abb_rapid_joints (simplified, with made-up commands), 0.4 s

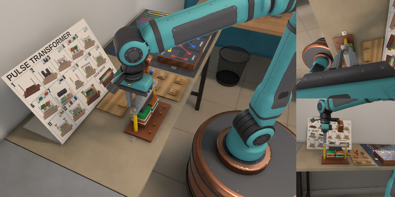R joints -9 -6 111 0 75 128, 581 80 147, 0 0 -100, 87 -49 0, 20. Camera 575 638 726, -5 -71 -70, -100 8 0
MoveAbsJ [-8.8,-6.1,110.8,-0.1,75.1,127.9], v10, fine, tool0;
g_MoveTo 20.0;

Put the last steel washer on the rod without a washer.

MoveAbsJ [-8.8,-6.1,111.1,-0.1,74.8,127.9], v10, fine, tool0;
g_MoveTo 0.0;
